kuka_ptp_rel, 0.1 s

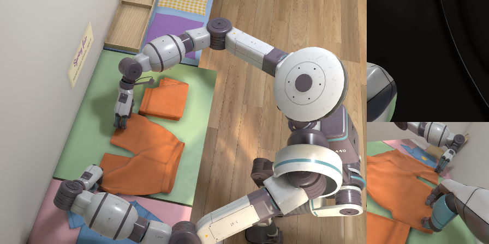R joints 113 36 -81 82 106 -59 -45, 832 -53 783, 1 5 -100, 15 99 5, 39, tips 22 29 153, 30 89 155, 6 88 155. L joints 97 35 -40 60 97 -97 -78, 862 274 789, -2 -13 -99, 11 99 -13, 0, tips 18 -52 151, 26 -69 154, 6 -68 153. Torso joints 284. Base. Camera 481 874 2389, 5 -52 -85, -98 -19 6

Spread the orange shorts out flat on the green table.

R: PTP_REL {A1 -0.03, A2 0.06, A3 0.04, A4 0.00, A5 0.01, A6 -0.04, A7 -0.06}
R: GRIP(43.0)
R: SET_thumb({thumb_x -1.0, thumb_y -0.1, thumb_z 0.8})
L: PTP_REL {A1 0.11, A2 -0.01, A3 0.02, A4 -0.23, A5 -0.02, A6 -0.11, A7 -0.15}
